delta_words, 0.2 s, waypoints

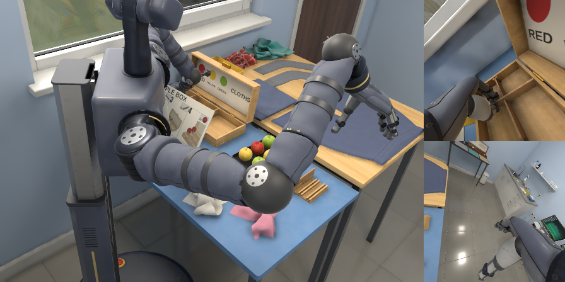R 380 525 777, 0 100 0, 100 0 9, 96, tips 15 -12 123, 21 106 124, 4 106 125, -13 107 122, -28 104 102. L -81 1019 1642, 0 100 4, 67 3 -74, 0, tips 15 -39 124, 23 -52 125, 6 -53 124, -10 -43 55, -22 -42 51. Base. Camera 1061, 4 60 80, 100 -7 0

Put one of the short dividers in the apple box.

R right 0 L down 4t502477490i497514494m499510494r500500500l500500500 B500500500
